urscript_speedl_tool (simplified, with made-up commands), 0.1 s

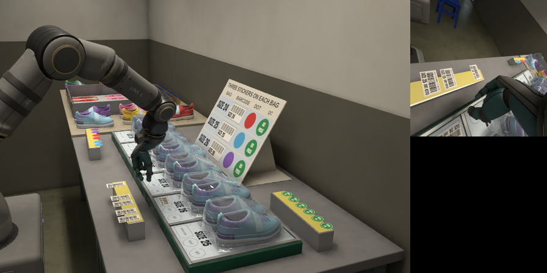R -158 447 1036, 18 97 -16, -70 24 67, 9, tips 13 27 104, 13 59 105, 5 37 62. Base. Camera 505, 0 30 95, 100 -1 0

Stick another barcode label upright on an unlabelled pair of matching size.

speedl(in_tool([0.067, 0.127, -0.089, 0.83, -0.48, -1.07]), a=5)
rq_move(250)
set_thumb([0.012, 0.096, -0.030])
set_index([0.013, -0.078, -0.029])
set_middle([0.000, 0.000, -0.022])
set_base([0.000, 0.000, 0.00])
